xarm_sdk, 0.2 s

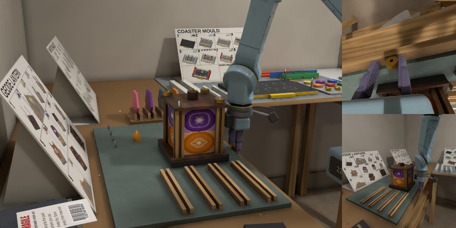R 376 -234 22, 2 0 -100, 6 100 0, 38. Base. Camera 804 655 406, -25 -92 -29, -97 26 0
arm.set_servo_cartesian([375.7, -233.6, 22.4, 179.9, 0.9, 176.4])
arm.set_gripper_position(454)
base.move(0.0, 0.0, 0.0)

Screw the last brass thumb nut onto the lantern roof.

arm.set_servo_cartesian([375.6, -233.8, 19.6, 180.2, 1.0, 176.4])
base.move(0.0, -0.1, 0.0)
